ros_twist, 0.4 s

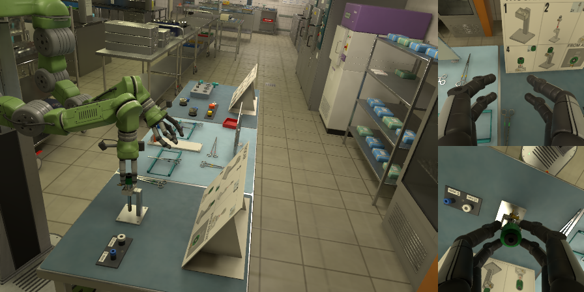R 593 23 164, 0 0 -100, -66 75 0, 29, tips 19 -23 146, 18 22 146, -18 22 147, -18 -23 147. L 627 251 230, 67 17 -72, 25 -97 -1, 52, tips 18 34 146, 18 -34 147, -18 -33 147, -18 34 147. Base. Camera 1236 -706 792, -36 82 -45, 89 45 10

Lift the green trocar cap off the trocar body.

right_twist: {linear: {x: 0.004, y: 0.002, z: -0.001}, angular: {x: 0.00, y: 0.00, z: 0.01}}
right_gripper: {position: 0.016}
right_thumb: {thumb_x: 0.000, thumb_y: 0.018, thumb_z: 0.000}
right_index: {index_x: 0.000, index_y: -0.018, index_z: 0.000}
right_middle: {middle_x: 0.000, middle_y: -0.017, middle_z: 0.000}
right_ring: {ring_x: 0.000, ring_y: 0.020, ring_z: 0.000}
left_twist: {linear: {x: 0.000, y: 0.000, z: 0.000}, angular: {x: 0.00, y: 0.00, z: 0.00}}
left_gripper: {position: 0.052}
left_thumb: {thumb_x: 0.000, thumb_y: 0.000, thumb_z: 0.000}
left_index: {index_x: 0.000, index_y: 0.000, index_z: 0.000}
left_middle: {middle_x: 0.000, middle_y: 0.000, middle_z: 0.000}
left_ring: {ring_x: 0.000, ring_y: 0.000, ring_z: 0.000}
cmd_vel: {linear: {x: 0.000, y: 0.000}, angular: {z: 0.000}}
